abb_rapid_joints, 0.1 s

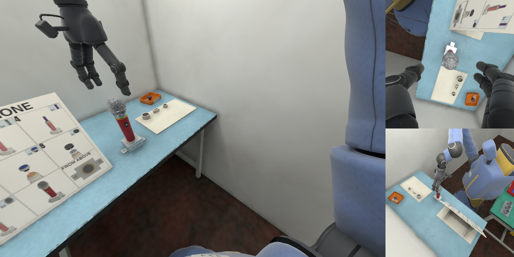R joints 144 5 -105 100 -70 51 132, 573 171 1040, 0 0 -100, 58 82 0, 120, tips 0 -71 177, 15 71 179, -15 71 179. Torso joints 370. Base. Camera 138 -17 1195, 75 -14 -65, -18 -98 0
MoveAbsJ [144.2,5.1,-104.6,99.9,-70.2,51.2,132.0], vmax, fine, tool0;
g_MoveTo 119.5;
Set_thumb [0.0,-71.3,176.9];
Set_index [15.2,70.7,178.7];
Set_middle [-15.2,70.7,179.0];
Set_torso [370.2];
Set_base [0.0,0.0,0.0];

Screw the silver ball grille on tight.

MoveAbsJ [149.4,4.2,-108.6,96.6,-69.0,56.9,128.4], vmax, fine, tool0;
g_MoveTo 152.3;
Set_thumb [0.0,-90.3,176.9];
Set_index [15.2,86.6,178.7];
Set_middle [-15.2,90.7,178.0];
